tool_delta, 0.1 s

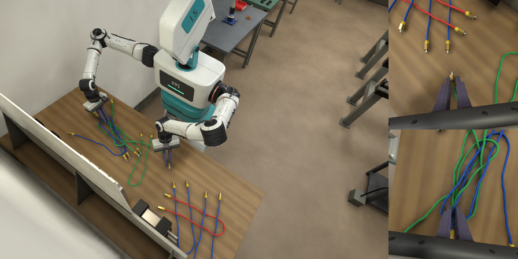R -436 1071 781, 14 99 -9, -56 0 -83, 10. L -42 1054 502, 10 94 -31, -95 0 -30, 13. Base. Camera 1095, 8 82 57, 100 -9 0

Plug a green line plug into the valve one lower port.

R492501498500500500490 L522481496504500490487 B500500500
